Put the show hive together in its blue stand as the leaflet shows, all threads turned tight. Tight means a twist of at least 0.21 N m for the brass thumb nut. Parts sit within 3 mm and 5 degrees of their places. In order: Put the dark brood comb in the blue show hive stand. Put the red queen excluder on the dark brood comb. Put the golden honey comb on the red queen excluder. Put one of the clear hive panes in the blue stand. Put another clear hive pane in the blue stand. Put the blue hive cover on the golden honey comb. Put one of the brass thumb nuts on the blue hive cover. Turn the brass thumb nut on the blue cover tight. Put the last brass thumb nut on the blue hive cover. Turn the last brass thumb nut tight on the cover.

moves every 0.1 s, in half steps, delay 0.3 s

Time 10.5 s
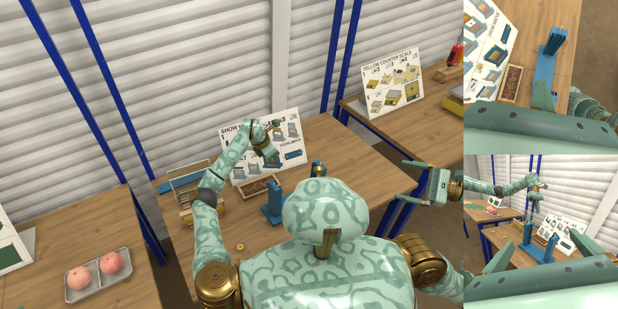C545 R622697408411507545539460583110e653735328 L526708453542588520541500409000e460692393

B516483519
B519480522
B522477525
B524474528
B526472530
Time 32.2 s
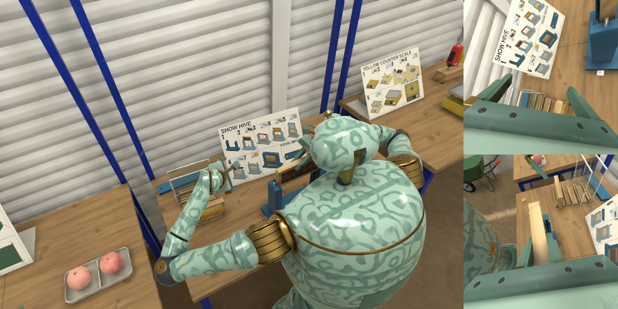C545 R542719447431565466456500590024e648709467 L478716445523563574530568433110e436709344

R502538499
R500532500
R502520499502500495500
R502508499506500487500
R502502499508500482500
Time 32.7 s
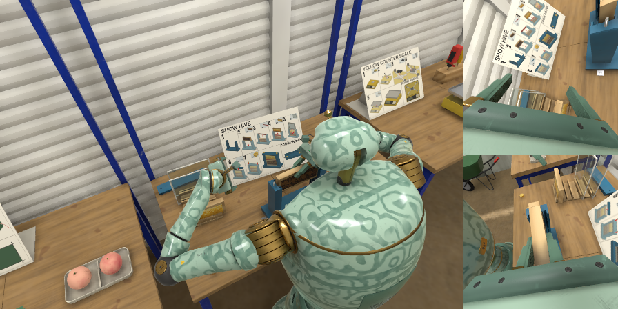C545 R542730447431564466456500590024e650713464 L478716445523563574530568433110e436709344

R504502500511500477500
R505502502514500474500
R505504502514500474500
R505504502513500472500
R505506502514500469500
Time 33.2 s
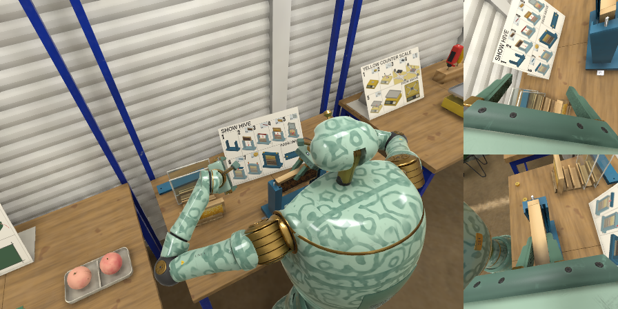C545 R542733446441575471456500590024e646711467 L478716445523563574530568433110e436709344

R505506502513500472500
R505504502511500477500
R503504501
R503504501500500500500
R502504499
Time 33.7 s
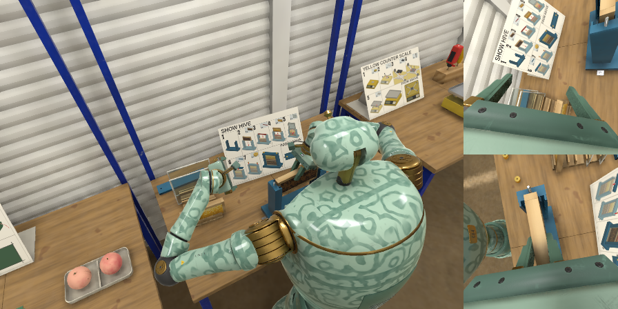C545 R543734447461590480455500590024e634703474 L478716445523563574530568433110e436709344

hold
hold
hold
hold
R500498500
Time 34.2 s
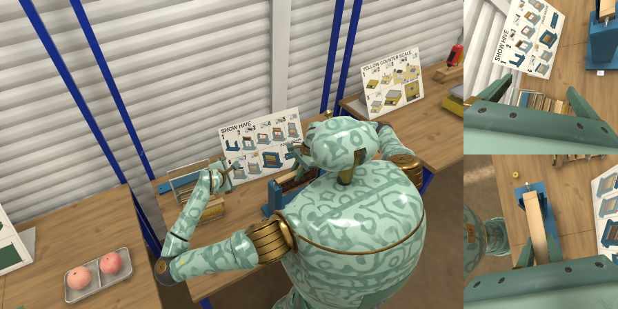C545 R543735447462591481456500590024e633702474 L478716445523563574530568433110e436709344

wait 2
R499518498499500503500
R500540500
R500554500499500503500
R500556500
R500556500
R500556500
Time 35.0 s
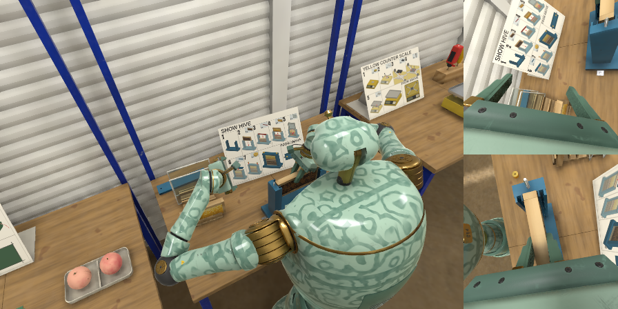C545 R543739447461590480455500590024e634705473 L478716445523563574530568433110e436709344

R501554502
R501552502
R501544502
R501532502
R500524500
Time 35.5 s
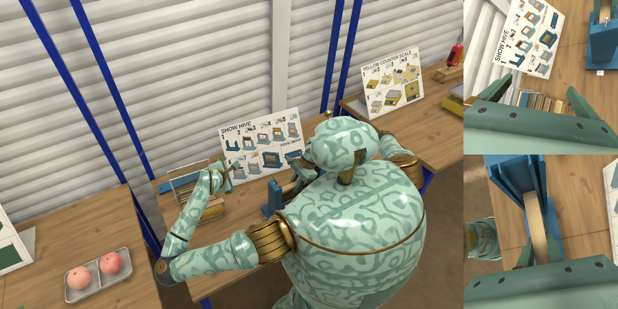C545 R543755447461590480455501590024e637713469 L478716445523563574530568433110e436709344

R500518500
R500510500
hold
hold
R501498502502500499516
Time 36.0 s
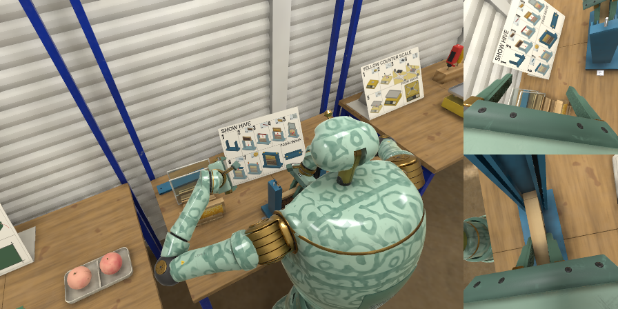C545 R543764447461590480455500589024e637717467 L478716445523563574530568433110e436709344

hold
R500498500
hold
hold
hold
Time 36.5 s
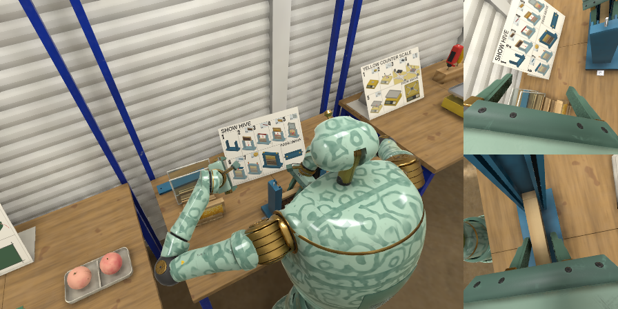C545 R543764447461590481455500590040e637717467 L478716445523563574530568433110e436709344

R500472500500500500506
R499442498
R499418498
R499404498
R500396500498500501500
R501396502498502501500
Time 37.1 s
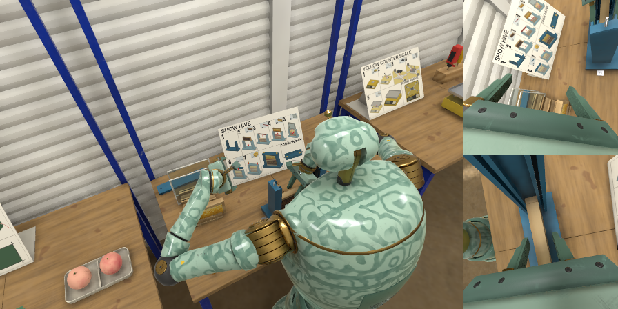C545 R543758447461590481456500590046e637714469 L478716445523563574530568433110e436709344

R498400518498508507500
R494404536499516513500e508472505
R492416560499526520500
R489430581496534525500
R488438590496538529500
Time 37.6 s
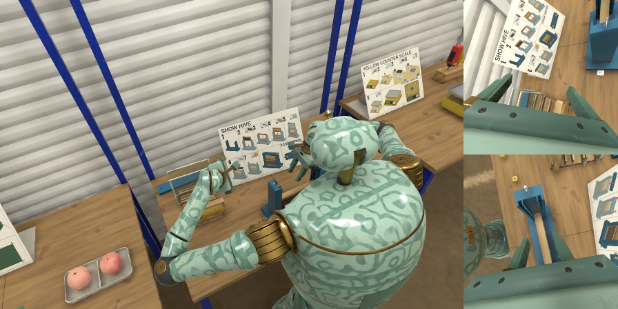C545 R543731449458589482458499591046e635701474 L478716445523563574530568433110e436709344

R490440595498540530500
R490442595498540530500
R492444593498540529500
R493448584499536526500
R495454572500532523500
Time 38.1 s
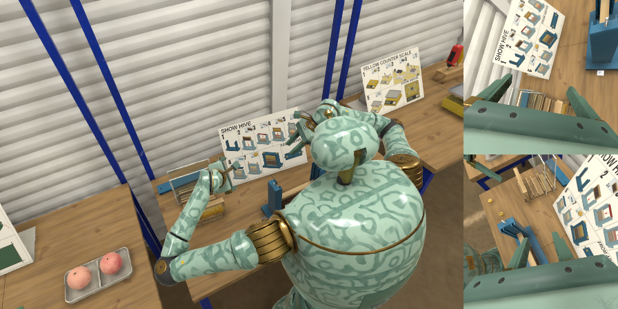C545 R540711470435576496489495599046e642699473 L478716445523563574530568433110e436709344

R496464557499526520500
R496474542499518513500
R499486522500510506500
hold
R500500500
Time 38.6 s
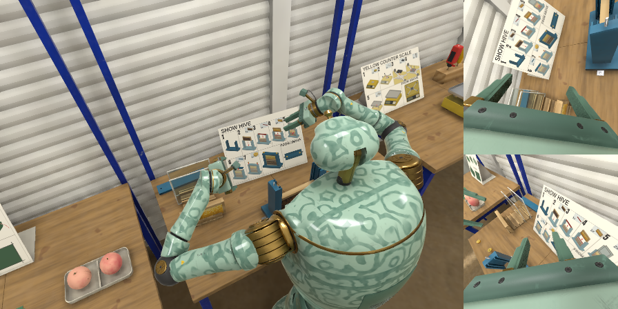C545 R538699491422560517521499598046e644701472 L478716445523563574530568433110e436709344

R500500500
B500500501
B499498505
B497493513
B495488523
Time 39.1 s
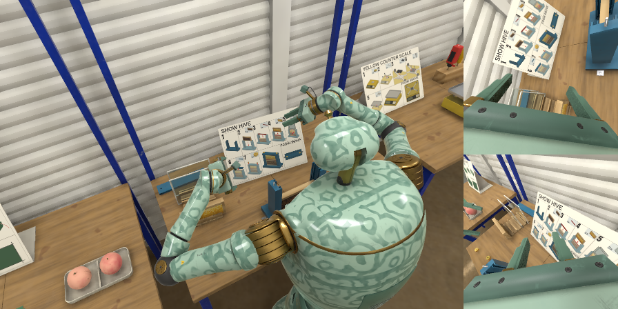C545 R538697494421558521525500597046e643701472 L478716445523563574530568433110e436709344

R504498499501500502500 B494483532
B493478541
B491473549
B489469557
B488465563
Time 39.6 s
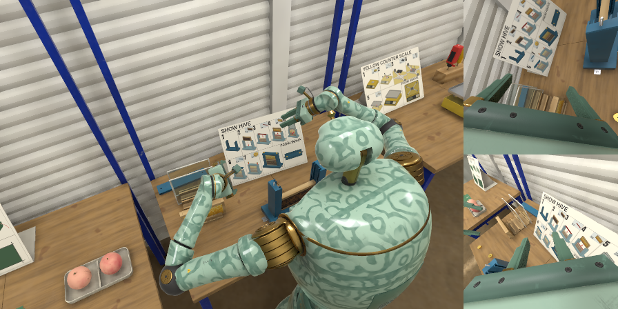C545 R533697492419557514517500599046e640701479 L478716437517563576535568435110e446709332

B488462568
B488460573
B487458577
B486457580
B486456581
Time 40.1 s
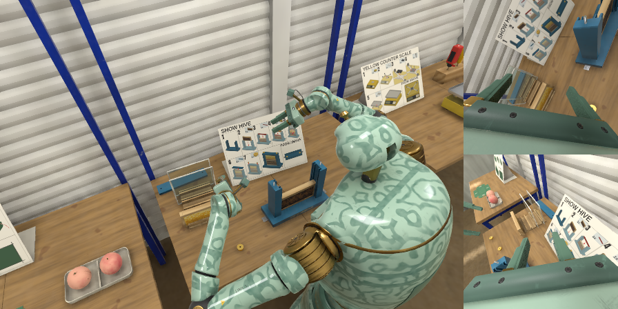C545 R523697484418557497496500600046e631701492 L480716419501563577548568444110e468709311

B486456580
B486456579
B487458576
B488460573
B488462568
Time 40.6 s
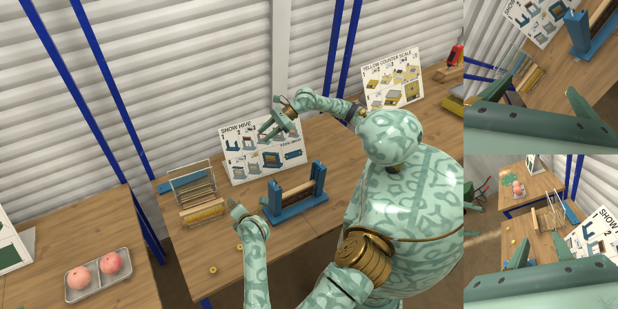C545 R512697469423557473467500594046e612701509 L490716395478563574562568461110e511709288

B488466563
B490470556
B491473548
B492478540
B494483532
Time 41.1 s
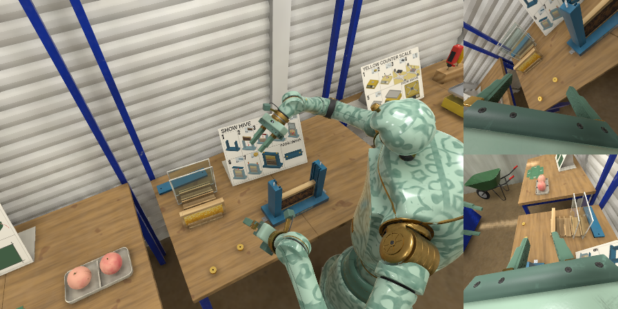C545 R506697454433557453443500582046e592701519 L505716377459563565570568479110e554709279

B496488523
B497493513
hold
hold
hold
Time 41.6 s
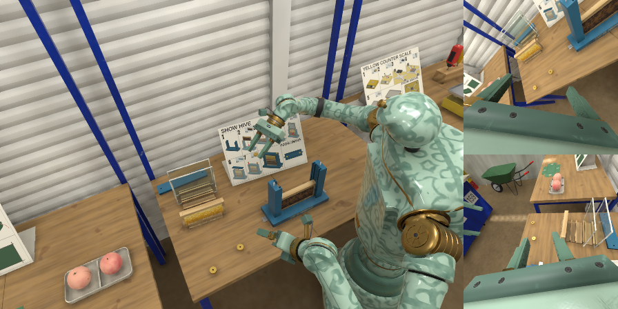C545 R504697446440557444432500573046e580701522 L514716368450563559573568489110e576709279

hold
hold
hold
R500508500e499504503 L500508500e499500496
R498524501e498516507 L500524500e497506492
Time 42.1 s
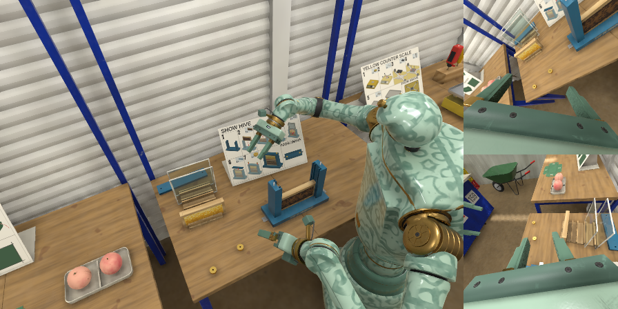C545 R504697445441557444431500572046e579701523 L515716368449563558573568490110e578709279

R498542501499500498500e495532508 L498540501499500498500e497518491
R498552501e497540510 L498550501e497526491
R499548498e495540508 L500548500e497528491
R502540499e493538509 L502542499e497530491
R502536499e492538507 L502538499e495532493
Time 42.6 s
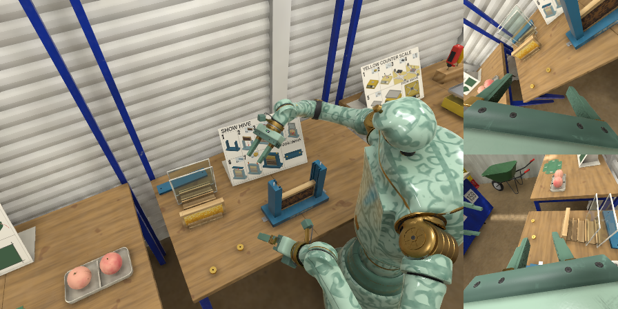C545 R504704445441558444431501572046e579705524 L514723368450564558573567490110e577711278

R502536499e492536507 L500534500e495528493
R504526499501500502500e490532508 L502524499501500502500e493524492
R504508500e489518506 L504510499e493516494
R503498501
L503496501
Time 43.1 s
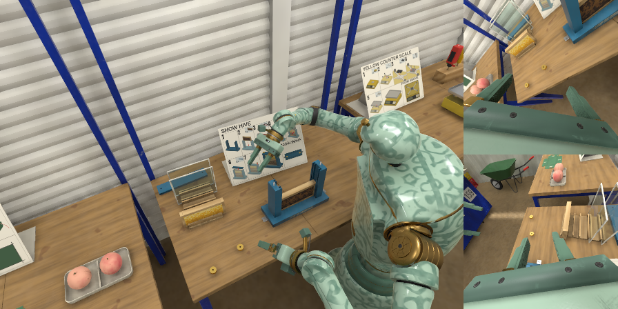C545 R504715445441558444431500572046e577716526 L514734368450564558573567490110e576719276

hold
L500502500
R498498501
R485480506497500503500
R470458516494500507500
